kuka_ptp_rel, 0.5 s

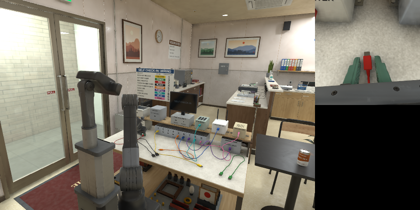R joints -40 43 86 -52 24 74, 639 337 16, 63 10 -77, 17 -99 0, 27. Torso joints 331. Base. Camera -555 -516 656, 83 50 -24, 51 -86 2

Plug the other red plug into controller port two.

PTP_REL {A1 0.00, A2 0.02, A3 0.01, A4 -0.10, A5 0.00, A6 0.09}
GRIP(0.0)
